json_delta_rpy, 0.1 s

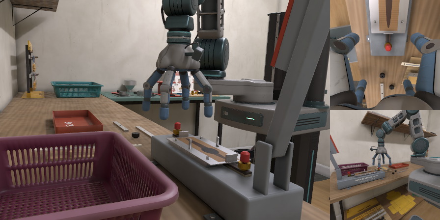R 469 97 130, 0 -1 -100, 59 -81 0, 148, tips 0 -83 157, 83 0 158, 0 83 157, -83 0 157. Camera 871 664 230, -54 -83 -15, -84 54 3

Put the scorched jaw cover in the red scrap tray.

{"arm": {"position": {"x": 5.5, "y": 22.7, "z": 0.0}}}
